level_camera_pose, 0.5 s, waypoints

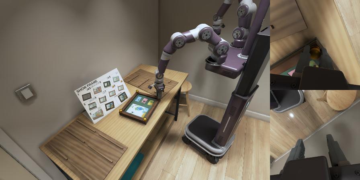R 727 552 1448, -1 100 0, -48 -1 87, 50. L 132 808 963, 0 100 0, 28 0 -96, 23. Base. Camera 870, -6 60 80, 100 9 0
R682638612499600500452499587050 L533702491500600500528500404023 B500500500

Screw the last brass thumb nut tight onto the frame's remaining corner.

R682638612499600500451499587050 L533702491500600500527500404038 B500499500
